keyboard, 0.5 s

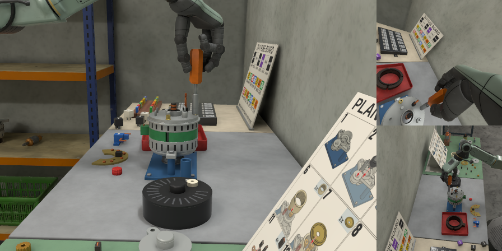R 22 68 853, 1 100 0, 83 0 56, 34, tips 20 29 149, 31 83 150, 8 83 150, -13 49 80. Base. Camera 323, 0 25 97, 100 -2 0

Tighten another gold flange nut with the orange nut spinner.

> q43 x10 thumb 0 6 0 index 0 -6 0 middle 0 -6 0
